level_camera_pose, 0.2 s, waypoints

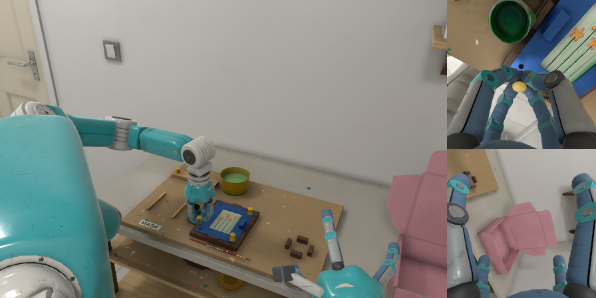R 177 409 417, 22 22 95, 91 -40 -12, 126, tips 0 -73 123, 72 0 123, 0 72 123, -72 0 123. L -59 694 868, 0 100 0, 58 0 82, 7, tips 0 8 123, 11 0 123, 0 -13 123, -10 0 123. Base. Camera 771, 0 48 88, 100 -1 0
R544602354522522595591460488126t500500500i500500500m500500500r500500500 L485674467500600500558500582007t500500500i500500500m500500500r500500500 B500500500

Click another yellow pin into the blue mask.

L485675467500600500558500582000t500488493i480500487m500520488r520500488
